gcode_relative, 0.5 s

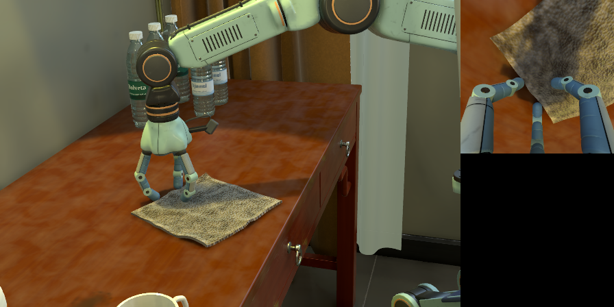R 219 646 15, -1 -1 -100, -79 61 0, 51, tips 0 -33 146, 29 17 146, -29 17 146. Camera -800 961 537, 84 -37 -39, -42 -91 -6

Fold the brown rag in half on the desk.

G91 G1 X-8.2 Y-3.8 Z-0.1 A0.0 B0.0 C0.0 S22.3
M100 (thumb) 0.0 12.0 -2.0
M100 (index) -12.9 -8.2 -3.7
M100 (middle) 11.6 -7.1 -2.5
